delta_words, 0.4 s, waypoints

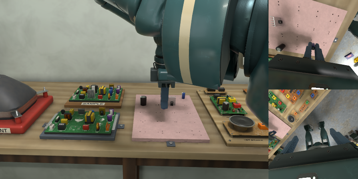R 474 0 446, 0 100 0, 83 0 -55, 110. L 93 302 656, 0 100 0, -5 0 -100, 12. Base. Camera 372, 0 36 93, 100 0 0

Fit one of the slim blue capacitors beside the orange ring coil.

R right 0 L left 142 up 11 near 14 tipaway 0 close 2 B500500500
